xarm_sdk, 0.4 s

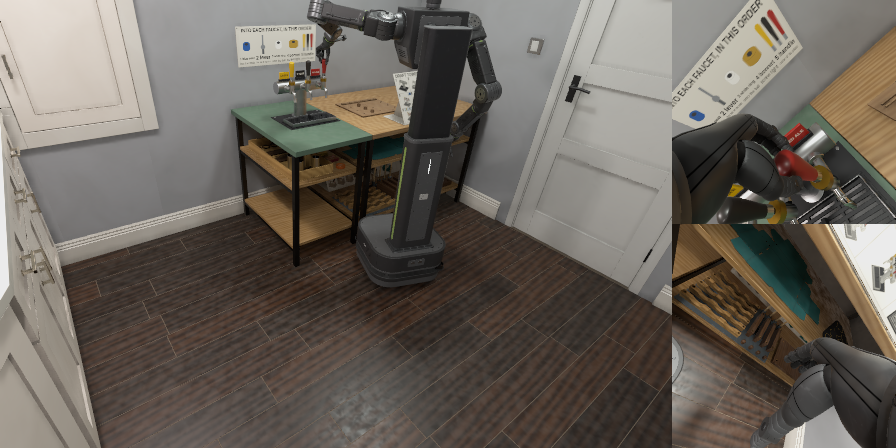R 164 -299 659, -7 -18 -98, 99 13 -10, 81, tips 13 -10 103, 18 89 104, 3 90 105, -11 90 102, -24 88 86. L 572 341 1082, -1 0 -100, -94 -35 1, 25, tips 13 -19 105, 20 -57 105, 5 -56 105, -8 -34 55, -18 -33 50. Base. Camera -1683 953 1515, 80 -26 -55, -28 -96 5
right.set_servo_cartesian([163.8, -299.4, 659.3, -174.3, 9.9, 98.7])
right.set_gripper_position(850)
right.move_thumb(12.6, -10.4, 103.3)
right.move_index(17.7, 89.0, 104.2)
right.move_middle(3.4, 89.7, 105.3)
right.move_ring(-10.5, 90.0, 102.2)
right.move_little(-23.6, 87.9, 85.7)
left.set_servo_cartesian([571.9, 340.9, 1082.0, 179.4, 0.3, -69.7])
left.set_gripper_position(263)
left.move_thumb(12.6, -19.1, 104.7)
left.move_index(19.8, -57.5, 105.3)
left.move_middle(4.8, -55.9, 104.9)
left.move_ring(-8.0, -33.6, 55.1)
left.move_little(-18.1, -33.0, 49.9)
base.move(0.0, 0.0, 0.0)

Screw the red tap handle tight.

right.set_servo_cartesian([163.4, -298.7, 660.0, -174.3, 9.9, 98.7])
right.move_thumb(12.5, -10.3, 103.3)
right.move_index(17.8, 89.0, 104.3)
right.move_middle(3.3, 89.6, 105.3)
right.move_ring(-10.6, 89.9, 102.2)
right.move_little(-23.7, 87.8, 85.8)
left.set_servo_cartesian([573.7, 342.5, 1082.1, 179.2, 0.1, -119.5])
left.set_gripper_position(65)
left.move_thumb(14.8, -43.7, 97.2)
left.move_index(18.9, -44.5, 102.1)
left.move_middle(4.8, -47.5, 101.1)
left.move_ring(-8.0, -33.6, 52.1)
left.move_little(-17.0, -33.0, 47.0)
base.move(-0.1, 0.0, 0.0)
